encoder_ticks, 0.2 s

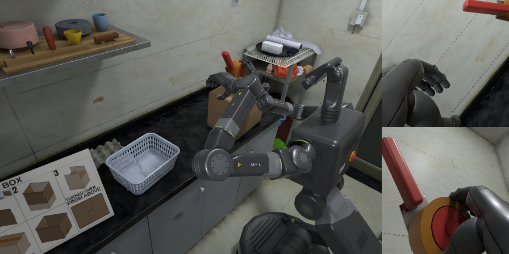R joints 61 31 -55 121 -53 -71 93, 580 -124 367, 100 6 -1, 3 -32 95, 96, tips 15 -9 123, 21 105 123, 4 106 126, -12 104 122, -28 100 105. L joints 133 65 -73 131 73 -77 47, 444 202 424, 57 0 -82, -77 34 -54, 47, tips 15 -16 124, 21 -78 125, 4 -77 125, -12 -79 122, -28 -80 109. Torso joints 183. Base. Camera -160 933 934, 58 -56 -60, -69 -73 2
2746,2400,1428,3427,1450,1236,3111,96,15,-9,123,21,105,123,4,106,126,-12,104,122,-28,100,105,3561,2790,1216,3535,2880,1177,2583,47,15,-16,124,21,-78,125,4,-77,125,-12,-79,122,-28,-80,109,183,0,0,2048

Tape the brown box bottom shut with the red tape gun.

2756,2366,1408,3417,1438,1227,3085,85,14,25,124,18,82,127,5,85,127,-11,94,124,-27,100,104,3562,2789,1217,3534,2881,1176,2583,47,15,-16,124,21,-78,125,4,-77,125,-12,-79,122,-27,-81,109,183,0,0,2048
